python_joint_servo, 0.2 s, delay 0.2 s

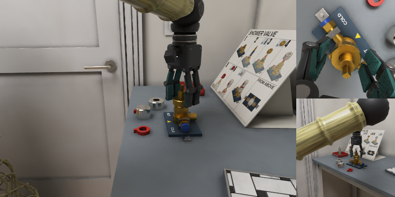R joints 136 54 43 98 -66 -80 -161, 742 -415 88, 0 0 -100, -21 98 0, 62. Torso joints 471. Base. Camera 428 -877 278, 39 86 -33, 91 -41 -1
arm.servo_j([2.371, 0.946, 0.756, 1.703, -1.151, -1.405, -2.814])
arm.gripper.move(0.062)
torso.move(0.471)
base.move(0.000, 0.000, 0.000)

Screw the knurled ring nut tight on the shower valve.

arm.servo_j([2.366, 0.952, 0.766, 1.704, -1.157, -1.408, -2.963])
arm.gripper.move(0.039)
